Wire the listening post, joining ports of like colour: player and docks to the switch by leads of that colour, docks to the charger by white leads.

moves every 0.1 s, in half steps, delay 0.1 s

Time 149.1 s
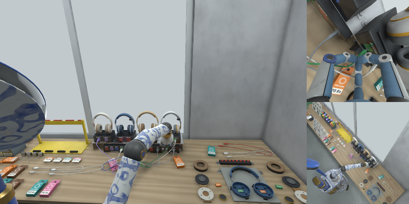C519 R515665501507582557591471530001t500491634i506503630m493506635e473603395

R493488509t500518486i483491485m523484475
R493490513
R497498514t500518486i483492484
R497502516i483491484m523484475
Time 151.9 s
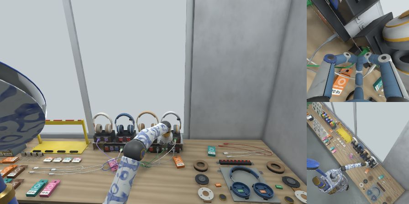C519 R514663503507581558591471530000t500492633i506503631m495507635e472604396

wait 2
R499494488
R496486472t500513488i486493487m518486479
R486478449500498500500t500502495i497499496m504494490
R476470432500492500500t500490500i507506501m491502497
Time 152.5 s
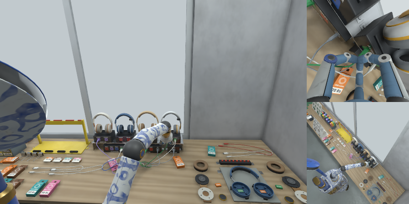C519 R514663501507582557591471530000t500494632i506502631m497507635e471602394

R470474428494470501500t500488502i509508503m487504501
R472480432488448501500i508507503m489503502
R473484440486434501500
R474486448486432499500
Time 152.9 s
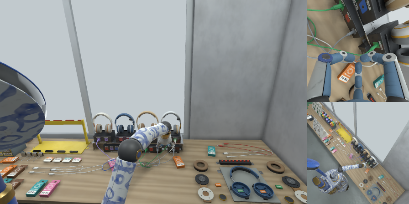C519 R508657487497583555583471548017t500483632i514508632m487509632e471594383

R474488452488432497500
R472488452488430497500
R472488452488432497500
R472490450488434495500
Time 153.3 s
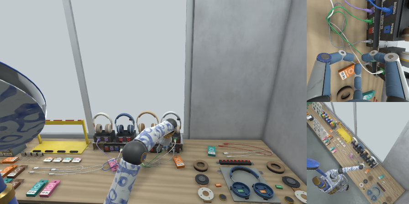C519 R501655476476588541550475583020t500482633i516509633m484509633e475595381

R470490452492444495500
R472492458494456495500
R484494475496476498500
R495498490
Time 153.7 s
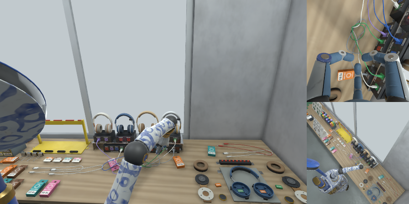C519 R495653466467591525513479597020t500482633i516509633m484509633e476595380

hold
hold
R500498500
R500494500
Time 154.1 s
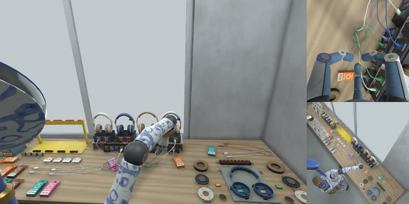C519 R494653464466591522510480597020t500482633i516509633m484509633e476595380

R500486500e502488500
R500476500e502476500
R500468500e500464500
R500460500e500460500
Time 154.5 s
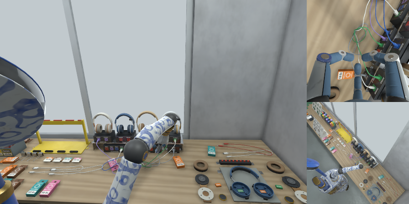C519 R494649464466591522510480597020t500482633i516509633m484509633e476593380

R500452500e500456500
R500446500e500456500
R500446500e500456500
R500454500e500458500
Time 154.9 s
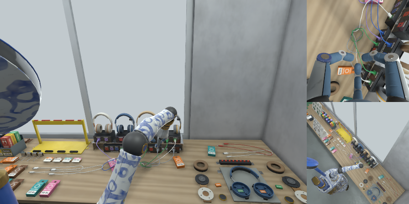C519 R494638464466591522510480597020t500482633i516509633m484509633e476584380

R500458500e500458500
R500460500e500456500
R500458500e500456500
R500456500e500456500
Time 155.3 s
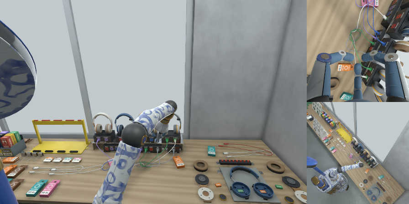C519 R494630464466591522510480597020t500482633i516509633m484509633e476575380

R500456500e500456500
R500456500e500456500
R500454500e500456500
R500456500e500456500
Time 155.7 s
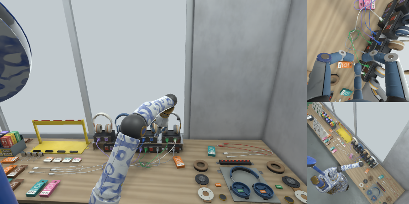C519 R494620464466591522510480597020t500482633i516509633m484509633e476566380

R500456500e500456500
R500458500e500456500
R500456500e500456500
R500456500e500456500
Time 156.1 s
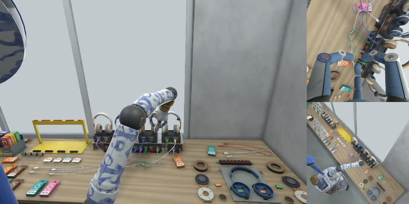C519 R494611464466591522510480597020t500482633i516509633m484509633e476557380

R500456500e500456500
R500456500e500456500
R500456500e500456500
R500456500e500456500
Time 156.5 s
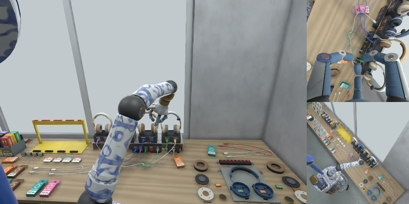C519 R494601464466591522510480597020t500482633i516509633m484509633e476545380

R500454500e500456500
R500456500e500456500
R500458500e500456500
R500460500e500456498
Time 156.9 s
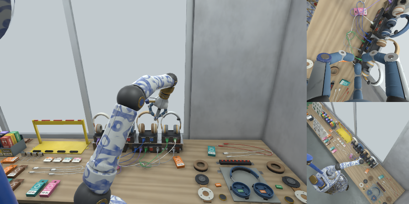C519 R494593464466591522510480597020t500482633i516509633m484509633e476538380

R500468498e500456498
R500476498e500466500
R500486500e500482500
hold
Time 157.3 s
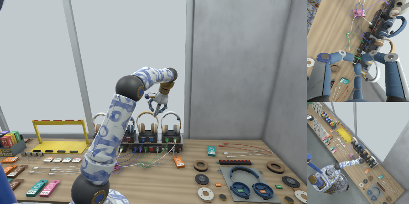C519 R494587464466591522510480597020t500482633i516509633m484509633e476530380

hold
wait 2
B500499500
B502495500
B504488500
